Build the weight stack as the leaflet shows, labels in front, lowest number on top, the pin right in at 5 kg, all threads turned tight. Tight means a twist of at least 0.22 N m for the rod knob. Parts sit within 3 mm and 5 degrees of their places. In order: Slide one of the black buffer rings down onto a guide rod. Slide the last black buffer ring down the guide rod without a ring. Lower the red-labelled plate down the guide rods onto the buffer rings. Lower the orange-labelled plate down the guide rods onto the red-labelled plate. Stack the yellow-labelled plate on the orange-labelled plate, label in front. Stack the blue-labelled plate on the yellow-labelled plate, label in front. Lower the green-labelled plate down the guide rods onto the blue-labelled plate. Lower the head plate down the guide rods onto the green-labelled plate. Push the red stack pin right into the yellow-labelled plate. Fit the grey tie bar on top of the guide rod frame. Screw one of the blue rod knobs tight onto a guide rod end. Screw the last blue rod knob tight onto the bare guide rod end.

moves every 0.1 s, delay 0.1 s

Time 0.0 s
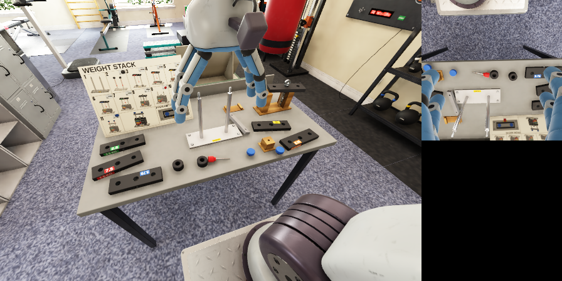C547 R506540312499600501405499469126t518426647i518574647m482574647r482426647e563472235 E482547

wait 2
R501500500 B500499502
R502500501500501500500 B500498504
R503500502 B500497506
R503500502500502500500 B500496508
R504500503500502500500 B500495511
R505500503500503500500 B500494512
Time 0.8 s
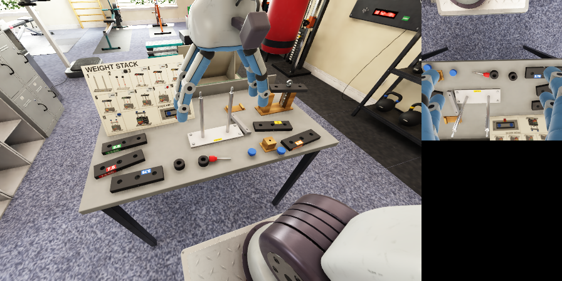C547 R508540313499600501404499471126t518426647i518574647m482574647r482426647e562472235 E482547

R505500504500503500500 B500493514
R506500504500503500500 B500492515
R506500505500503500500 B499492517
R507500505500504500500 B499491519
R508500505500504500500 B500490521
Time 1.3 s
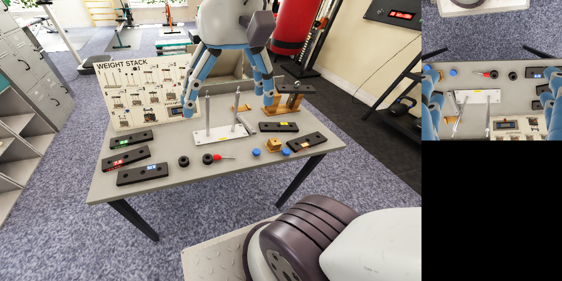C547 R510540315499600501403499476126t518426647i518574647m482574647r482426647e561472234 E482547

R509500506500504500500 B499489521
R509500506500505500500 B498489522
R509500506500505499500 B499489523
R509501507500505499500 B499488524
R509500507500505500500 B498488525
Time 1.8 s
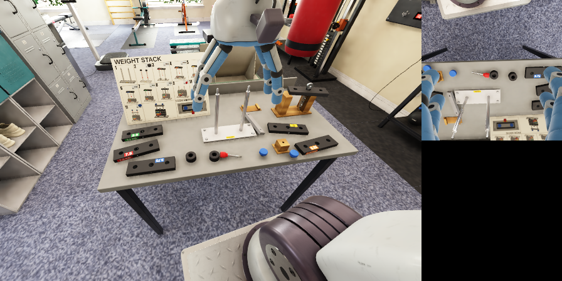C547 R515540318499600500401499484126t518426647i518574647m482574647r482426647e558472233 E482547

R510500507500505500500 B498488525
R510500507500505500500 B498488525
R511500507501505500500 B497488525
R510500507501505500500 B497488525
R510500507500505500500 B498488525
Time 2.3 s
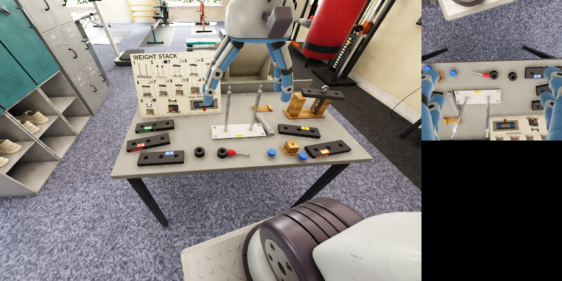C547 R520540322499600501400499493126t518426647i518574647m482574647r482426647e554472233 E482547

R510500508500505500500 B497488524
R510499507500504499500 B496488524
R510499506500504499500 B497489523
R510501506500504500500 B497490522
R509500505500504500500 B497491521
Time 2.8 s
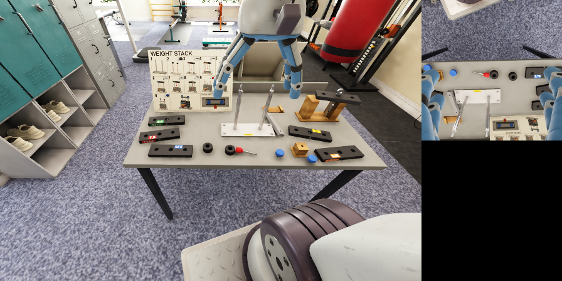C547 R525540325500600501400500501126t518426647i518574647m482574647r482426647e551471234 E482547

R509500506500504500500 B497491520
R508500506500504500500 B497491518
R508500504500504500500 B497492516
R507501505500503500500 B497493515
R506500504500502500500 B497494513
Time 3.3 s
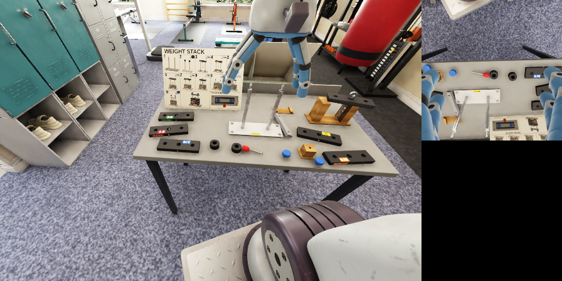C547 R530540328499600501400499509126t518426647i518574647m482574647r482426647e549471235 E482547

R505500503500502500500 B498495511
R504500502500502499500 B498496509
R503500502 B499497508
R502499501501501500500 B499498506
R501500502
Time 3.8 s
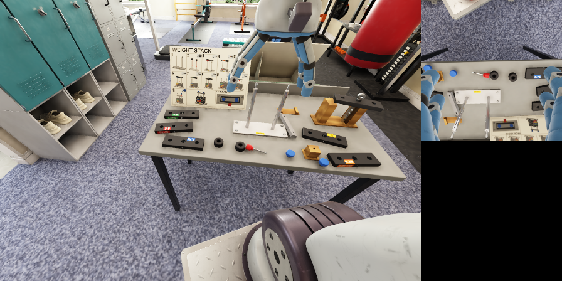C547 R533540330500600501401500512126t518426647i518574647m482574647r482426647e548471236 E482547

R501499500 B500499501
hold
hold
hold
hold
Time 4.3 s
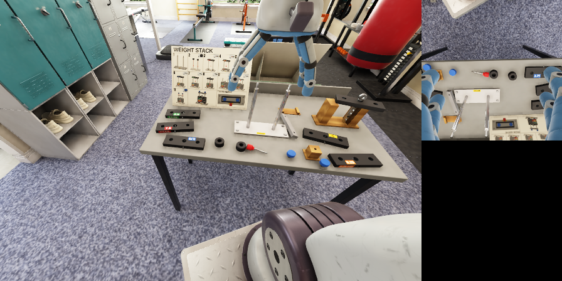C547 R533540330499600501401499513126t518426647i518574647m482574647r482426647e547471236 E482547

E497500
E479499
E451498
E425498
E415498
E429498
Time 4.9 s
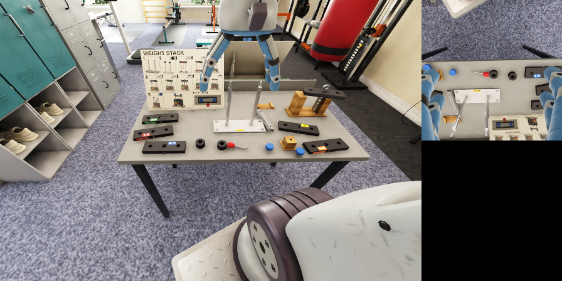C546 R513540334499600501400499493126t518426647i518574647m482574647r482426647e545471244 E471546

hold
hold
hold
hold
hold
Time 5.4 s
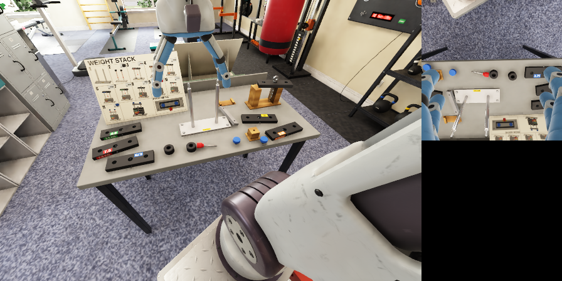C546 R492540334499600501404499473126t518426647i518574647m482574647r482426647e542471252 E460546

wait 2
R496510510
R492520521
R487530531
R486535535500502501500
R485541537499506503500
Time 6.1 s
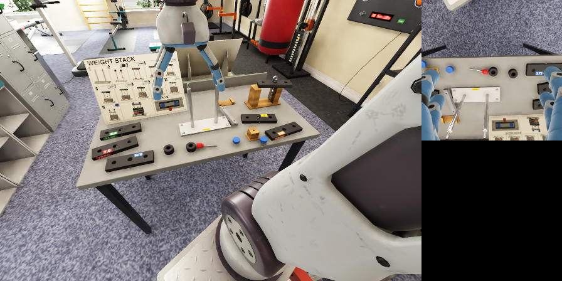C546 R489547341499600501404499473126t518426647i518574647m482574647r482426647e537469260 E459546

R487542535497510506500t500502500i500499500m500499500r500501500
R489546531494518510500t500505500i500495500m500495500r500505500
R491549527491526513500t500508500i500492500m500492500r500508500
R494549521486533516500t500510500i500490500m500490500r500510500
R497548516481536517500t500510500i500490500m500490500r500510500
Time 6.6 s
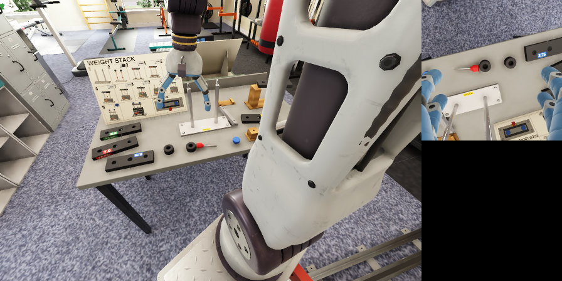C546 R482570358486599493401485499121t518431647i518568647m482568647r482432647e524468284 E459546

R500545510477538516500t500508500i500489500m500489500r500510500
R501542506474538515500t500506500i500489500m500489500r500511500
R501541504471536514500t500505500i500489500m500489500r500511500
R501541504470532512500t500505500i500489500m500489500r500511500
R501540504472526510500t500507500i500489500m500489500r500511500
